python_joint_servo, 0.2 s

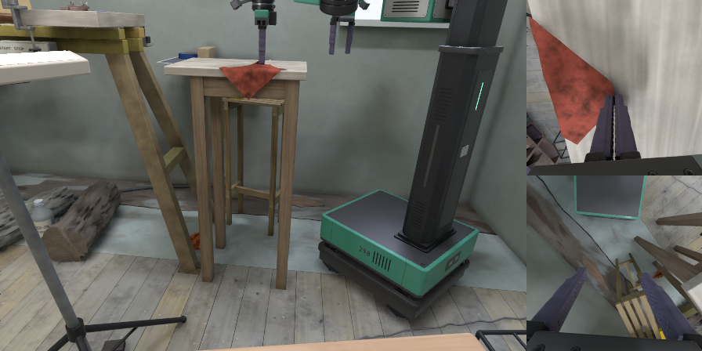R joints 95 14 -97 97 -86 83 -97, 327 53 836, 0 0 -100, 0 100 0, 80. L joints -38 64 49 104 -106 101 41, 319 426 820, 3 -3 -100, 72 -69 4, 2. Torso joints 657. Camera -558 1123 923, 71 -58 -40, -62 -78 2
right.servo_j([1.657, 0.248, -1.700, 1.701, -1.502, 1.454, -1.697])
right.gripper.move(0.080)
left.servo_j([-0.661, 1.116, 0.857, 1.815, -1.855, 1.758, 0.710])
left.gripper.move(0.002)
torso.move(0.657)

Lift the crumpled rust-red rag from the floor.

left.servo_j([-0.597, 1.167, 0.742, 1.832, -1.770, 1.678, 0.728])
left.gripper.move(0.003)
